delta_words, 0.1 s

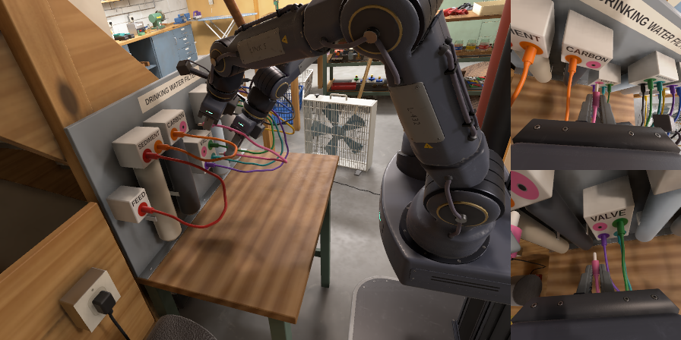R -116 399 770, -58 81 1, 32 21 92, 12. L -151 289 727, -42 77 48, 33 -36 87, 12. Base. Camera 613, -6 52 85, 99 12 0

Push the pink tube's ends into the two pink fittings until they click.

R left 26 down 4 away 18 tipaway 2 cw 1 close 12 L left 16 down 5 near 2 tipnear 1 ccw 1 tipleft 1 close 12 B500500500
